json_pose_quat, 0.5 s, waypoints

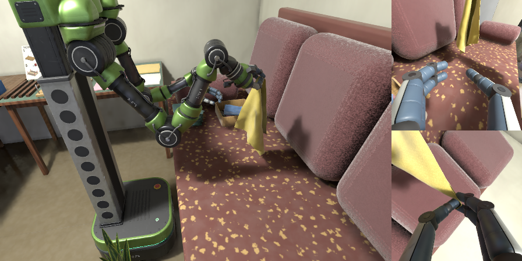R 661 -237 1124, 77 53 -35, -18 71 69, 0, tips 0 -4 146, 12 5 148, -12 3 147. L 547 33 915, 52 -80 -31, -84 -54 0, 34, tips 0 26 145, 12 -25 147, -12 -25 146. Base. Camera 322 -1043 1454, 9 83 -55, 99 -14 -5
{"right": {"position": [0.661, -0.237, 1.124], "rotation": [0.431, 0.089, 0.817, 0.373], "gripper": 0.000, "thumb": [0.000, -0.004, 0.146], "index": [0.012, 0.005, 0.148], "middle": [-0.012, 0.003, 0.147]}, "left": {"position": [0.547, 0.033, 0.915], "rotation": [0.281, 0.711, -0.387, 0.515], "gripper": 0.034, "thumb": [0.000, 0.026, 0.145], "index": [0.012, -0.025, 0.147], "middle": [-0.012, -0.025, 0.146]}, "base": [0.000, 0.000, 0.000]}

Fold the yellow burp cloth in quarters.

{"right": {"position": [0.660, -0.237, 1.124], "thumb": [0.000, 0.010, 0.139], "index": [0.012, -0.008, 0.142], "middle": [-0.012, -0.008, 0.142]}, "base": [0.001, 0.000, 0.000]}
